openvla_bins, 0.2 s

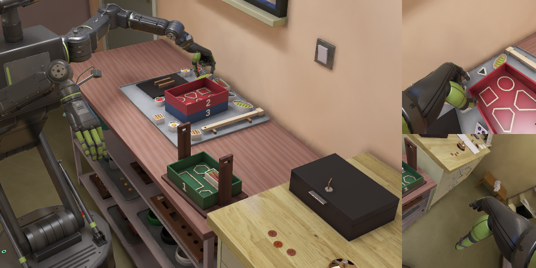R -312 32 1504, -1 84 54, 65 41 -64, 96, tips 15 -12 123, 21 106 124, 4 106 125, -13 107 122, -28 104 102. L 16 -261 2231, 12 93 35, -90 25 -36, 32, tips 15 -14 124, 15 -79 125, 6 -44 74, -10 -40 66, -21 -39 60. Base. Camera 1108, 0 -84 -54

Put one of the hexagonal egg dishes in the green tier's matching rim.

128 128 128 128 128 128 255 128 128 128 128 128 128 128 128 128 128 128 128 128 128 128 116 113 161 127 110 115 86 128 128 128 128 128 128 128 128 128 128 128 128 128 128 128 128 128 128
